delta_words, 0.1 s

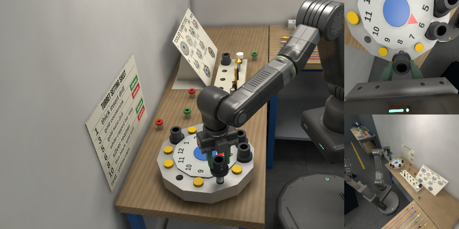R 46 729 704, 0 100 0, 97 0 25, 42. Base. Camera 895, -8 60 80, 99 13 0

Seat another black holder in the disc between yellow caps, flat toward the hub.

R up 2 away 3 close 16 B500500500
